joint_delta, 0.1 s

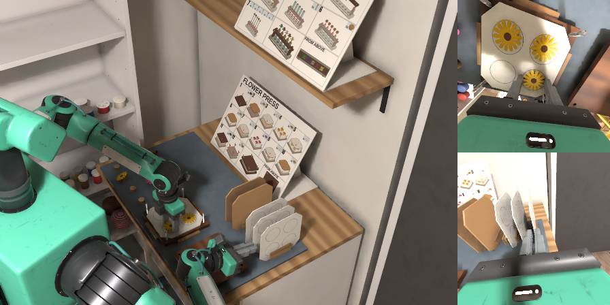R joints 23 34 -63 111 -40 -81 -93, 586 -194 108, 92 -29 -26, -30 -96 0, 6. L joints 75 28 -106 96 73 -69 62, 544 97 44, 0 0 -100, -18 -98 0, 45. Torso joints 770. Base. Camera -283 -822 1366, 59 49 -64, 64 -77 0

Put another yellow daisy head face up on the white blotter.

R500500500500500500500502 L500500500500501500499515 B500500500
